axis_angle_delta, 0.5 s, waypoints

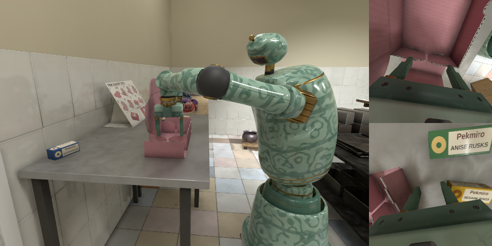R 607 -256 838, 6 -4 -100, 1 -100 4, 50. L 574 139 881, -3 0 -100, -100 -1 3, 86. Base. Camera 427 942 1131, 10 -96 -25, -99 -11 0

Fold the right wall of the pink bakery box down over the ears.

right position: 0.3 0.4 -0.9; rotation: -0.59 -0.64 -0.49 0.4; gripper: 4.6
left position: 0.2 0.1 -1.3; rotation: 0.31 0.95 0.01 1.0; gripper: 8.7
base: 0.0 0.0 0.0
